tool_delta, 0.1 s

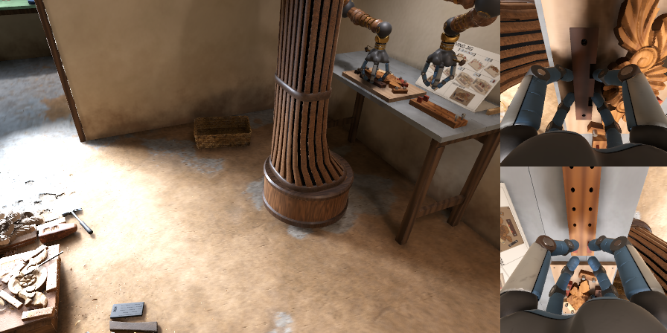R 951 666 1675, 0 100 0, -92 0 38, 33, tips 0 -26 179, 26 0 178, 0 26 179, -26 0 179. L 745 757 1979, 0 100 0, 39 0 92, 55, tips 0 38 179, 37 -1 178, 1 -37 177, -37 0 178. Base. Camera 808, 1 58 81, 100 -1 0

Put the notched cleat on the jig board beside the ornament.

R500500500500500500501t500500500i500500500m500500500r499500500 L500500504500500500485t500493497i495506498m494505498r510499496 B500500500
